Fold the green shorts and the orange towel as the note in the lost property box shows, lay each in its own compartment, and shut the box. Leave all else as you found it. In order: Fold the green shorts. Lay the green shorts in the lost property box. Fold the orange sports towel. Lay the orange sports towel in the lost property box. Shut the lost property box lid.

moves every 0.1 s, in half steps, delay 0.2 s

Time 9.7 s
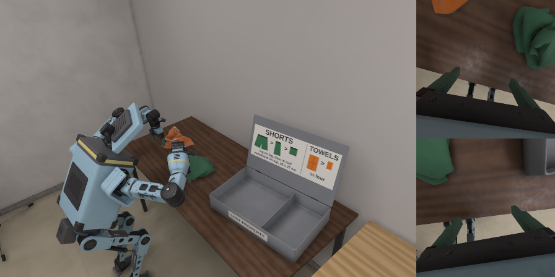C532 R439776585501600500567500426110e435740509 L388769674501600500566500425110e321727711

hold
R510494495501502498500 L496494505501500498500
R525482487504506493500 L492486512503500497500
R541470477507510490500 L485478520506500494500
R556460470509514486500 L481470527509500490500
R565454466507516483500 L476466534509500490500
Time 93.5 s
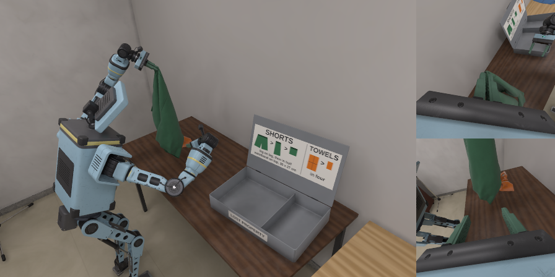C532 R455736614447547571580500560070e434747529 L409639684580560509463560429004e319667689

L506502513525488502500
L506500513527488502500
L506500513527488502500
L506500513525488502500
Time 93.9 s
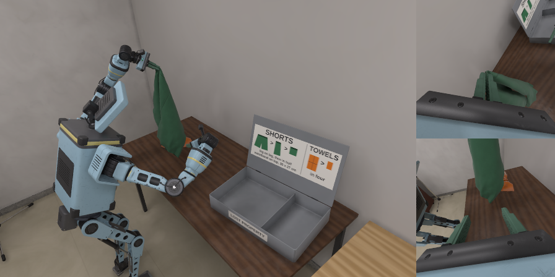C532 R455736614447547571580500560070e434747529 L411639687577557527468572439004e319665687

L506500514525488502500
L506498514527488502500
L506498513527488502500
L505498510525488502500e499490489
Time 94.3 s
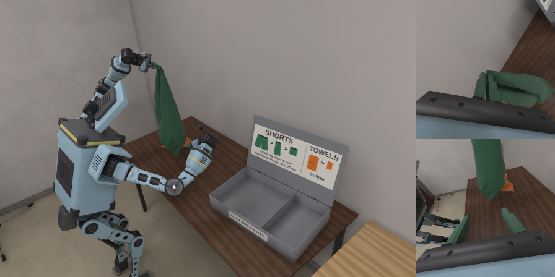C532 R455735614447547571580500560070e434747529 L413640690573552545472582451004e320664685

Re500496494 L505498510525488502500
L505498512527488502500
L505496512527488502500
L506498513525488502500
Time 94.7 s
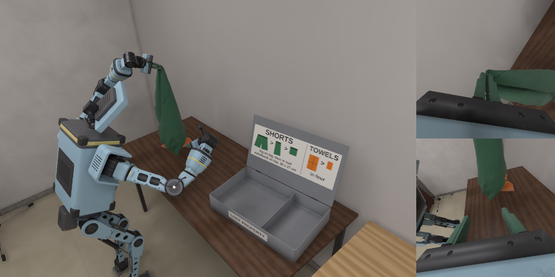C532 R455735614447547571580500560070e435746528 L414639692568542560475590465004e320663683

L505498510520490502500
L502498507514494502500
L499498502508496501500
hold
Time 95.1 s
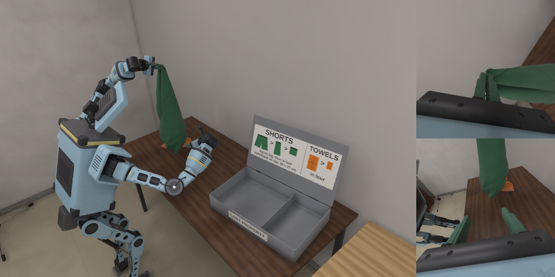C532 R455736614447547571580500560070e435746529 L415639695562534571475594477004e321663682

hold
hold
hold
hold
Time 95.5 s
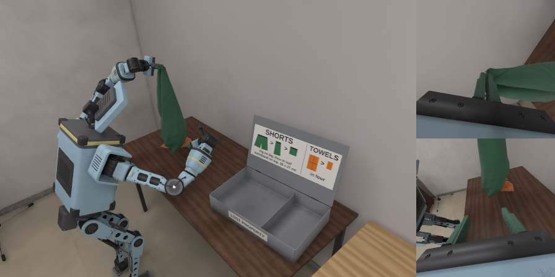C532 R455735614447547571580500560070e435746529 L415639695562533572475594478004e321662681

hold
hold
hold
hold
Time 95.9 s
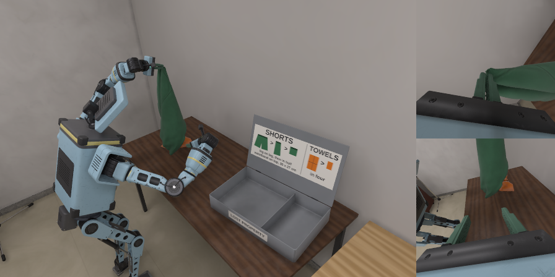C532 R455735614447547571580500560070e435746529 L415639695562533572475594478004e321662681

hold
hold
hold
hold
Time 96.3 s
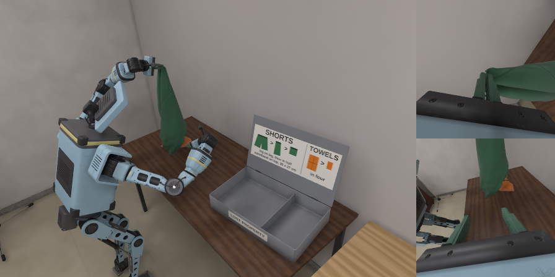C532 R455735614447547571580500560070e435746529 L415639695562533571475594478004e321662681

hold
L500498500
hold
hold
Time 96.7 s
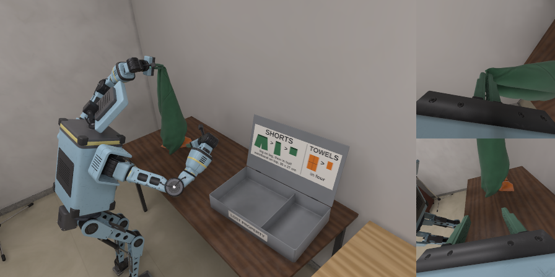C532 R455735614447547571580500560070e435746529 L415639695562533572475594478004e321662681

hold
hold
hold
hold
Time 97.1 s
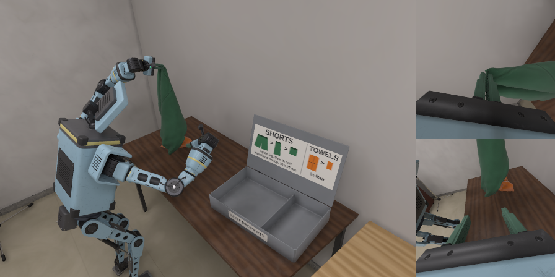C532 R455735614447547571580500560070e435746529 L415639695562533571475594478004e321662681

hold
hold
hold
hold
